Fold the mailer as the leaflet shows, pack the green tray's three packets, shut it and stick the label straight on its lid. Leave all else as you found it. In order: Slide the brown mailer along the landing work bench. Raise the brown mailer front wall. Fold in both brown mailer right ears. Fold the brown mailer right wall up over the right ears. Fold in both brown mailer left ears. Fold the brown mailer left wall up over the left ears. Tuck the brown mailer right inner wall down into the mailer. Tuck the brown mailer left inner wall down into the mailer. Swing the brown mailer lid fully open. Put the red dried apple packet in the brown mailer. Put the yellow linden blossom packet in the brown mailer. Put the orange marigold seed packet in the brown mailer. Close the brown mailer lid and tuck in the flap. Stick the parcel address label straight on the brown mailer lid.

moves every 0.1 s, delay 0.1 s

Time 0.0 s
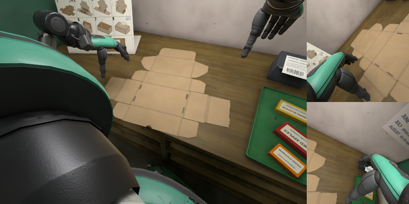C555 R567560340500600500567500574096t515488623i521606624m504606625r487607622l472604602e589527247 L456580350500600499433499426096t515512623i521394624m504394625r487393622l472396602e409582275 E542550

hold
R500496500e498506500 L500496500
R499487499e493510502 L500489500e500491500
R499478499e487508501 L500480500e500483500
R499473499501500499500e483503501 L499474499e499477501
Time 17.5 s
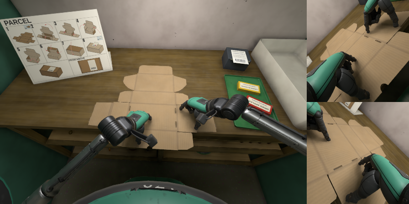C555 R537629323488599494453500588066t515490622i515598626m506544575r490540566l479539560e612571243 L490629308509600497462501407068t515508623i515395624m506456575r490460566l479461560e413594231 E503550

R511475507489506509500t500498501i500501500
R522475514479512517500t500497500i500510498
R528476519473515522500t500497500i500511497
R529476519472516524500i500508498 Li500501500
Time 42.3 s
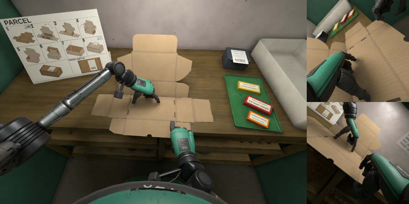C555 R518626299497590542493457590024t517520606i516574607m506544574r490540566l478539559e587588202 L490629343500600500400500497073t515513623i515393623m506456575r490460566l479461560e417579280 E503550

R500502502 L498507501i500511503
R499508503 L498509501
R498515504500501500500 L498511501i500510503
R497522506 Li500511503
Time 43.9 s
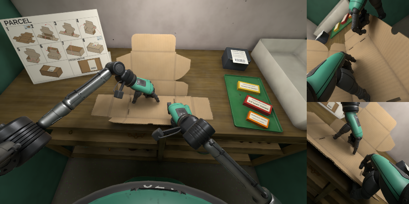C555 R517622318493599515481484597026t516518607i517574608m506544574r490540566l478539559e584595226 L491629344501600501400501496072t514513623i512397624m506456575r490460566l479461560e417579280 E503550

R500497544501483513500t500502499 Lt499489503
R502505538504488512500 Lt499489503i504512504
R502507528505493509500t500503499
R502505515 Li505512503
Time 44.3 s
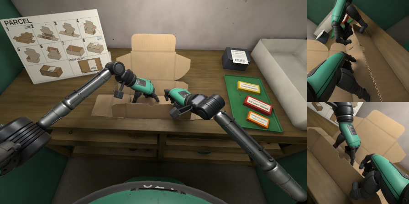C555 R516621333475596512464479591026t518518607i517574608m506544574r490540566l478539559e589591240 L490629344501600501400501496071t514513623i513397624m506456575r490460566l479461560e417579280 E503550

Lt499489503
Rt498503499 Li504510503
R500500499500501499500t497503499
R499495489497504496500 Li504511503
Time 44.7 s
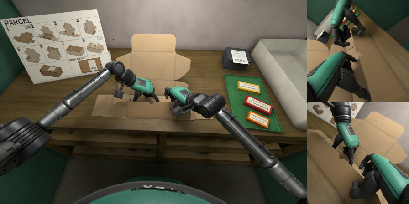C555 R516621335472595514464477590025t518519606i517574608m506544574r490540566l478539559e590591241 L490629344501600501400501496071t515512623i515397625m506456575r490460566l479461560e417579280 E503550

R499494476495508492500 Lt499489503
R500497464496514488500
R501503459498518487500
R501507464501517490500t499500500
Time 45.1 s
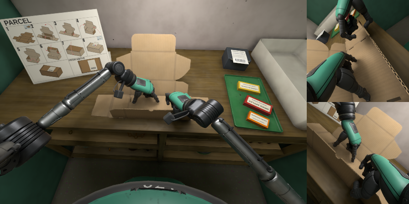C555 R516619326483598512471484594023t516521606i517574608m506544574r490540566l478539559e587593235 L490629344501600501400501496071t515512623i516397625m506456575r490460566l479461560e417579280 E503550

R500508474503512493500t500499501
R500506487t501498501
Li503512503
hold
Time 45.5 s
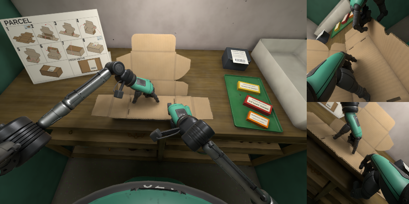C555 R517622315496599516486483598024t516520606i517574608m506544574r490540566l478539559e583595225 L490629344501600501400501496070t515512623i515397625m506456575r490460566l479461560e417579280 E503550

hold
hold
hold
hold
hold
hold
hold
hold
Lt498490503
hold
Li502511503
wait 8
Li503510502
hold
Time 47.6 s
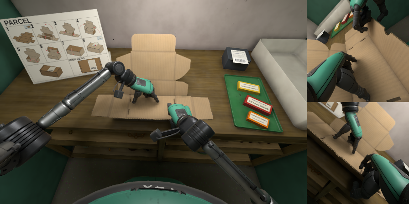C555 R517622314496599516486484598024t517519607i517574608m506544574r490540566l478539559e583595225 L490629344501600501400501496071t515512623i515397625m506456575r490460566l479461560e417579280 E503550

hold
hold
Lt499489502i503512503
hold
hold
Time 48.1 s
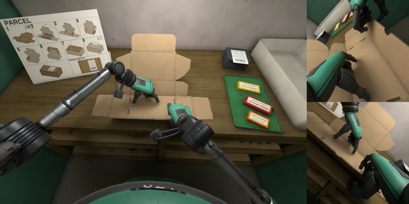C555 R517622314496599516486484598024t517519607i517574608m506544574r490540566l478539559e583595225 L490629344501600501400501496071t515512623i515397624m506456575r490460566l479461560e417579280 E503550

Li502512503
Lt499489503
hold
hold
hold
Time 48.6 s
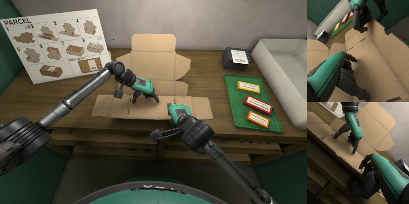C555 R517622314496599516486484598024t517519607i517574608m506544574r490540566l478539559e583595225 L490629344501600501400501496071t515513623i515397624m506456575r490460566l479461560e417579280 E503550

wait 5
Lt499488503
hold
Ri500501500
R505500501500501502500t499494503i499506503 L498511501
R513499502501502505500t498489511i498512511e514493494 L499511505
R523499504501504509500t499487515i499514516 L499511511500502501500
R532499506501505512500t501483514i500517513 L500511517
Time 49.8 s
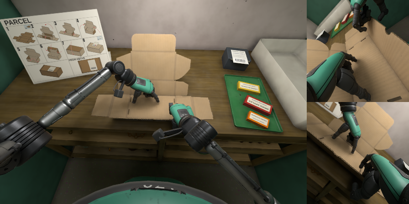C555 R519621315493598517488483598033t516514611i515580613m506544574r490540566l478539559e585594224 L491629345501600500400501496071t517512623i517397625m506456575r490460566l479461560e418579281 E503550

R537498507501506514500t502482507i500513506 L500512519500502502500t495488503
R538498507501506514500t501485502i501510501 L499511517t494488502i499511502
R534499507501507514500t499492499i500508498 L498512511t493489502
R529501507500508514500t498495499 Lt493489502
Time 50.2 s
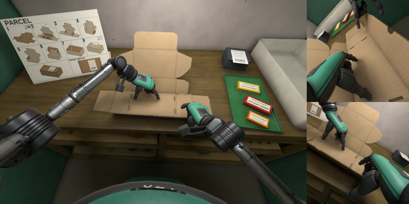C555 R532620317477595519499480598064t517493624i515600625m506544574r490540566l478539559e596587217 L491629351501600500400501499070t518512623i520397625m506456575r490460566l479461560e422577285 E503550

R521503507499509514500 L498512503t493489502i498512502
R514505507498511513500 Lt492489502i497511502
R508507507498512512500 Lt492490502i496511503
R506508507497512512500 Lt492491501i496511502
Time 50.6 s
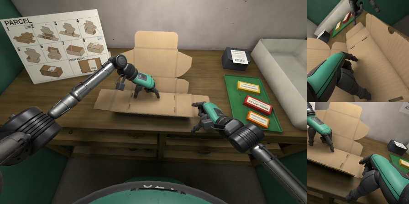C555 R541620319462590523513481597070t515488623i515602625m506544574r490540566l478539559e599583211 L491629352501600500400501499070t518512623i520397625m506456575r490460566l479461560e423577286 E503550

R506508508497512512500 L497512502t493493501i496511502
R506508507497512512500 Lt493493501i495511502
R506508507497512511500 Li495511502
R506507507497512511500 Lt495493501
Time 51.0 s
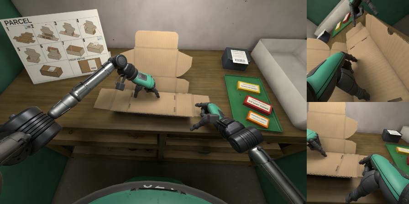C555 R543623321451583527532489594070t515488623i515602625m506544574r490540566l478539559e592587207 L491629352501600500400501499069t514511623i517398625m506456575r490460566l479461560e423577286 E503550

R505507507498510510500 Lt497494501i497510502
R504506505498508509500e490504496
R503504504499506506500e494502498 Lt498494501
Lt499495501
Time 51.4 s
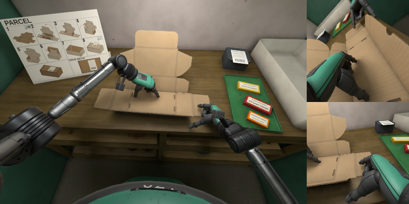C555 R545625323443575533548499588070t515488623i515602625m506544574r490540566l478539559e586589205 L491629352501600500400501500069t512511623i515399625m506456575r490460566l479461560e423577286 E503550

Li498509501
Lt500496500i498508501
hold
Lt500496501
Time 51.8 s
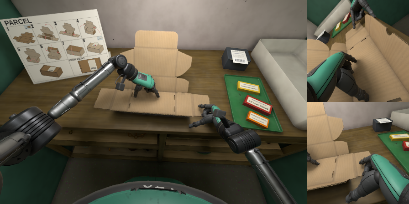C555 R545625323442574534551500586070t515488623i515602625m506544574r490540566l478539559e586590205 L491629352501600501400501500069t512512622i515399625m506456575r490460566l479461560e423577286 E503550

Lt499495502
R499501503 Lt500495502i498510502
Lt501495501i499510502
Lt501496500
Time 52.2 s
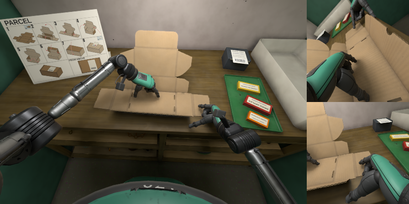C555 R545625323442574534551500586070t515488623i515602625m506544574r490540566l478539559e586590205 L491629352501600501400501500069t513512623i515399625m506456575r490460566l479461560e423577286 E503550

Li499510502
Lt502496501
hold
hold
hold
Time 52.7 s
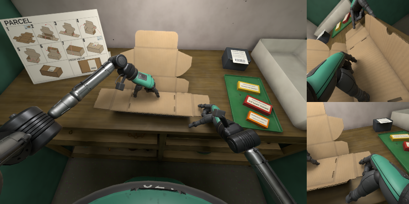C555 R545625324442574534551500586070t515488623i515602625m506544574r490540566l478539559e585590205 L491629353501600501400501500070t514512622i515399625m506456575r490460566l479461560e423577286 E503550

Lt502496501
Li499510502
Lt503496501
hold
hold
hold
Lt503496501
hold
hold
hold
Lt504497501
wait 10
Lt504497501
hold
hold
hold
R496500520499502500500
R493500538499503500500
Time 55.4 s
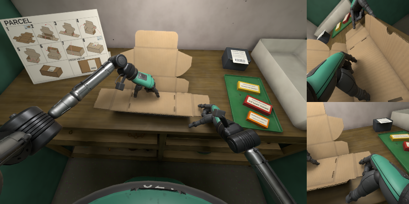C555 R545625324442574534551500586070t515488623i515602625m506544574r490540566l478539559e585590205 L491629353502600501400502500069t515512623i515399625m506456575r490460566l479461560e423577286 E503550

R492499543500503500500
R493500535500503500500
R491501528500507500500 Lt504496501
R488501525500511500500
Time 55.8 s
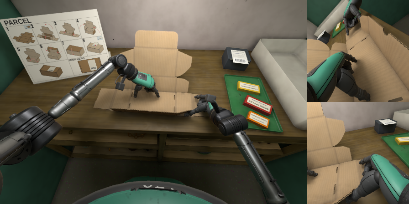C555 R543625338443574536554500584071t514487623i515602625m506544574r490540566l478539559e579596218 L492629353502600501400502500069t515512623i516399625m506456575r490460566l479461560e423577285 E503550

R484501520500514500500t502502501e462511514
R483501515499513499500e465507511
R488501508500509499500t503503501e476504505
R496500505500502500500t503502501e494501503
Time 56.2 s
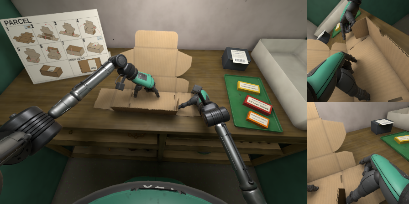C555 R537625346450574545567500574071t513487623i515602625m506544574r490540566l478539559e566600224 L491629353501600501400501500069t515512623i515399625m506456575r490460566l479461560e423577286 E503550

R508502504500486500500t503501501
R517501508500471500500
R522501515500466500500 Lt504497500
R522500525500468500500t499499500
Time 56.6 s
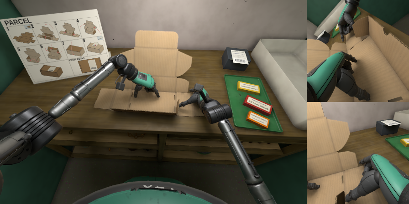C555 R539626348444574536554500584069t516489624i515603625m506544574r490540566l478539559e577598229 L492629353501600501400501500069t515511623i515399625m506456575r490460566l479461560e424576286 E503550

R520500531500471500500t499499500e548462551
R513500526500473500500e525471545 Lt506496501
R501499515500473500500t499499500e507482537
R492500506500475500500 Lt504496501
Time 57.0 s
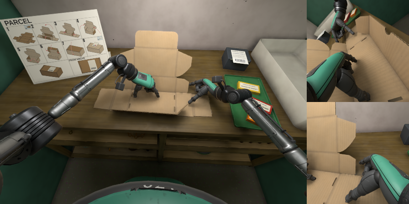C555 R545626356434575510515500599070t516489623i515603625m506544574r490540566l478539559e598584247 L491629353501600501400501500069t516512622i515399625m506456575r490460566l479461560e423576286 E503550

R489499501500479500500
R490500484500483500500
R494500466500484500500
R493502459500487500500 Lt503496501
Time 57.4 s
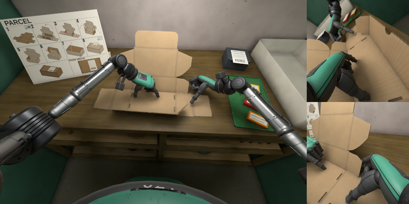C555 R542625355434574489484500599071t515488623i515603624m506544574r490540566l478539559e597581255 L491629353501600501400501500069t516511622i516399625m506456575r490460566l479461560e423576286 E503550

R489501466500490500500i501503499
R487502478499500500500
R487502487499511500500
R488502493499519500500 Lt503496501
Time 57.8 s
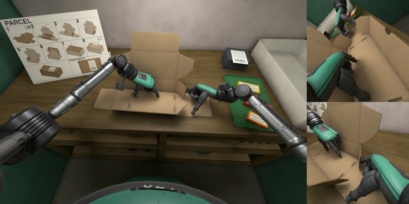C555 R539625341436575481471499596072t515488623i515606623m506544574r490540566l478539559e601581247 L491629353501600501400501500069t516512622i515399625m506456575r490460566l479461560e423576286 E503550

R489501496500521501500
R492500499500515501500
hold
Ri501500500
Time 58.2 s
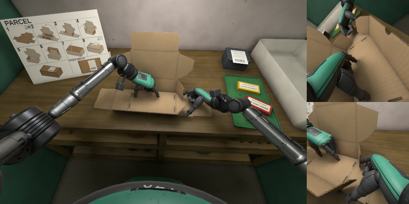C555 R534625338433574498497500600072t515488623i515607623m506544574r490540566l478539559e602582239 L491629353501600501400501500069t516511623i515399625m506456575r490460566l479461560e423576286 E503550

hold
Ri501500500
Lt503497500
hold
hold
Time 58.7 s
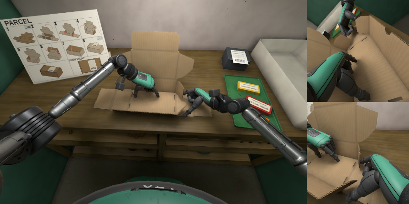C555 R534625339433574499498500600072t515488623i515605624m506544574r490540566l478539559e602582239 L491629353501600501400501500069t516511623i515399625m506456575r490460566l479461560e423576286 E503550

Lt504497501
Lt503497501
R499501501
hold
hold
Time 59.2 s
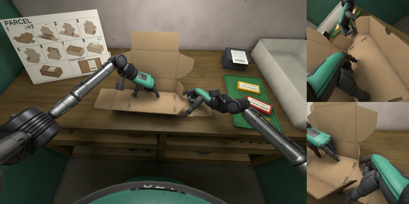C555 R534625339433574499498500600072t515488623i516605624m506544574r490540566l478539559e602582239 L491629353501600501400501500069t516512622i515399625m506456575r490460566l479461560e423577286 E503550

hold
Lt503497500
hold
Ri500501499
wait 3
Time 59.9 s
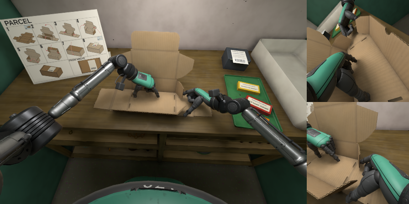C555 R534625339433574499498500600072t515488623i515605624m506544574r490540566l478539559e602583239 L491629353501600501400501500069t516512622i515399625m506456575r490460566l479461560e423576286 E503550

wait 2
Ri500503498
hold
Ri500504498
hold
Ri501505497
hold
Ri501506497
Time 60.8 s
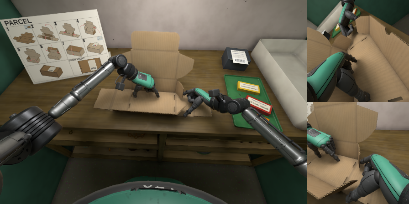C555 R534625339433574499498500600072t515488623i515605624m506544574r490540566l478539559e602583239 L491629353501600501400501500069t516512622i515399625m506456575r490460566l479461560e423577286 E503550

R500501502500501500500t500508501i500498500
R499502504500505500500t500514502i500491502
R497502507499509500500t500515500i500488502
R490502510499508497500t500512495i500489500
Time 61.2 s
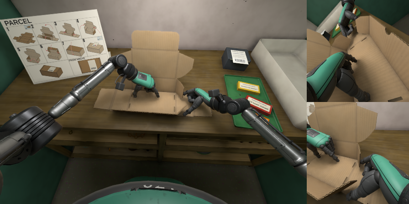C555 R534625339433574500500500600067t515492624i515604624m506544574r490540566l478539559e601583238 L491629353501600501400501500069t516512622i515399625m506456575r490460566l479461560e423577286 E503550

R482501512499505494500t500505498
R474500510499502489500t500501500i500494496
R470500507499501486500t501516498i501486501m500500498r500500499l500500499
R467500505498500482500t504531493i503472499m500500497r500500497l501500497
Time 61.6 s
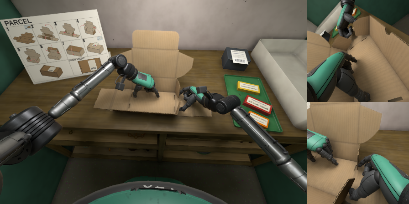C555 R530626342438578506509500600047t514505622i514590625m506544574r490540566l478539559e594588241 L491629353501600501400501500069t516512622i515399625m506456575r490460566l479461560e423577286 E503550

R468500504498500481500t505536489i504465497m500500497
R474499504499500483500t504521493i503476496m500500497r500500497l501501497
R482500503499500488500t501503499i501492492m500500497r500500497l501501497
R491501503499500493500t500488504i500509495m500500497
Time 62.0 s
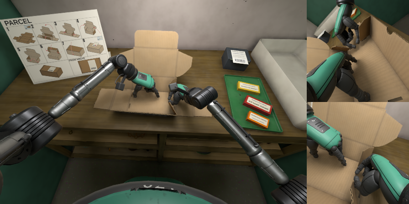C555 R519626344458591504510500600000t516537615i517559623m506544571r490540563l479539557e583592248 L491629353501600501400501500069t516512622i515399625m506456575r490460566l479461560e423577286 E503550

Rt499480505i498520499m500500497r500500497l500500498
Rt498471504i497531503m500500497l500500498
Rm500500501r500501500l500500501
Rt500490501i498514502r500501502
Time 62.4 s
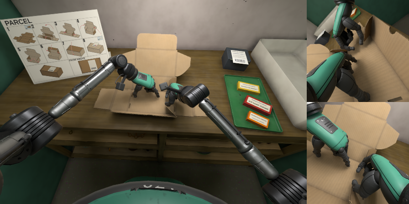C555 R515625344466594504509499600020t516521619i518568618m506544567r490540559l479540553e580593251 L492629353501600501400501500069t515511622i515399625m506456575r490460566l479461560e424577286 E503550

R501503502t500499500i499502500m500500501r500501501
Rt500501500
Rt500495500i499504500m500500506r500500502l500500502
Rt501493500m500500506
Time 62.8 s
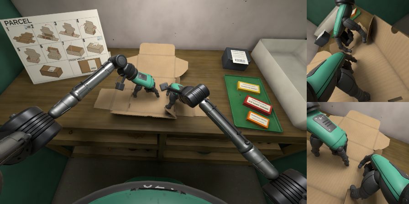C555 R516626344466594504510500600036t515512620i515582620m506544568r490541561l479540555e580593250 L491629353501600501400501500069t516512622i515399625m506456575r490460566l479461560e423576286 E503550

Rt498493500i500504500m500500505
Rt497495499r500500502l500500502
Rt498496499
R500501500t499496499r500500502l500500502
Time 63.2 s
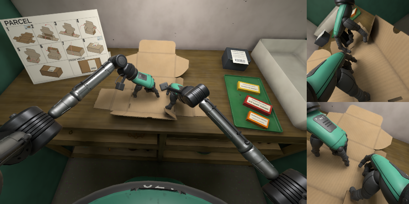C555 R515626344466594503510500600043t514507619i515587620m506544574r490541563l479540557e580593251 L491629353501600501400501500069t516512622i515399625m506456575r490460566l479461560e423576286 E503550

Rt501497500r500500502
Rt501497500
R500501501r500499501l500499501
hold
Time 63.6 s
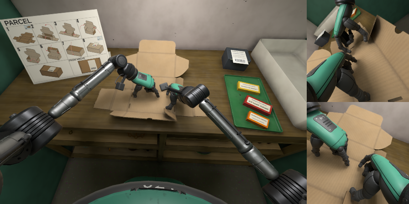C555 R515626344466594503510500600044t514506619i515587620m506544574r490541565l478540559e580593250 L491629353501600501400501500069t516512622i515399625m506456575r490460566l479461560e423576286 E503550

R503501501500500502500t501502497i500497495
R514501500500500507500t502510488i501491487l501500500
R530500499501500512500t502512490i501491492e529492483
R547498497501499512500t500509498i500493500m500500499r500500499l501500499
R556496496502497509500t500514497i501487497m500500497r500500497l500500497 Li499510502
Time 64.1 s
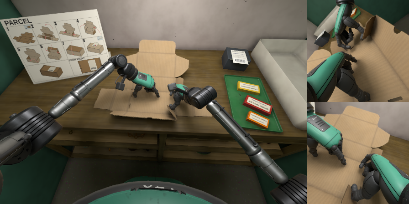C555 R519626344460592504510500600033t516513612i516579611m506544574r490540566l479539560e586591247 L492629353501600501400501500069t516512622i515399625m506456575r490460566l479461560e424576286 E503550

R550496497504489502500t501520494i503479491l500500497
R538498498507480497500t502519492i504482490m500500497r500500497
R525499500508475494500t501491499i499509500m500500502r500500502l500500502
R517501501509473493500m500500502l500500502
